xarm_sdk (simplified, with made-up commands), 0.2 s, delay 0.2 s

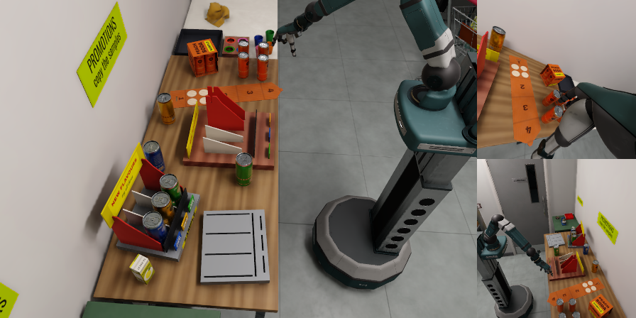R 589 -330 1205, 0 1 -100, 83 -56 0, 72, tips 15 -12 123, 15 105 124, 6 43 74. Base. Camera 609 1029 2110, 8 -62 -78, -99 -13 -1
arm.set_servo_cartesian([589.2, -330.4, 1205.0, -180.0, -0.4, 56.0])
arm.set_gripper_position(634)
arm.move_thumb(15.1, -12.3, 123.0)
arm.move_index(15.2, 105.4, 123.7)
arm.move_middle(6.2, 43.2, 74.4)
base.move(0.0, 0.0, 0.0)

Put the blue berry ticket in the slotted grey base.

arm.set_servo_cartesian([588.5, -329.4, 1205.5, -180.0, -0.4, 55.9])
arm.set_gripper_position(637)
arm.move_thumb(15.0, -12.0, 123.1)
arm.move_index(15.5, 105.6, 124.2)
arm.move_middle(6.2, 43.1, 74.2)
base.move(-51.1, -5.5, 12.7)
